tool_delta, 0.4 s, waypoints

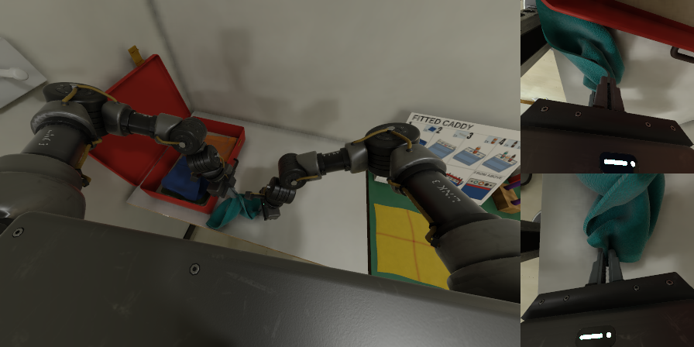R 5 683 245, -28 96 2, -18 -7 98, 7. L -102 610 288, 30 95 -9, 28 0 96, 3. Base. Head 10 58. Camera 1499, 0 85 53, 100 0 0

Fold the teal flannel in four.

R489503481500499501501 L493504494499505500498 B500500500 E501497
